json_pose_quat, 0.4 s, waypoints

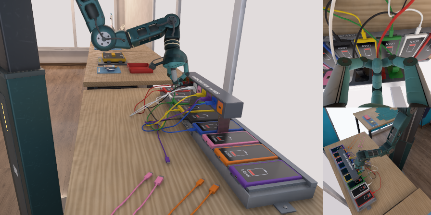R 418 -255 138, 34 -13 -93, 85 46 24, 17, tips 0 -12 135, 15 8 137, 19 -11 117. Base. Camera -324 -898 412, 65 67 -36, 73 -69 4
{"arm": {"position": [0.418, -0.255, 0.138], "rotation": [0.182, 0.517, 0.836, 0.033], "gripper": 0.017, "thumb": [0.000, -0.012, 0.135], "index": [0.015, 0.008, 0.137], "middle": [0.019, -0.011, 0.117]}, "base": [0.000, 0.000, 0.000]}

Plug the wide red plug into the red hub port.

{"arm": {"position": [0.424, -0.258, 0.139], "rotation": [0.185, 0.518, 0.834, 0.032], "gripper": 0.018, "thumb": [0.000, 0.010, 0.116], "index": [-0.017, -0.010, 0.104]}}
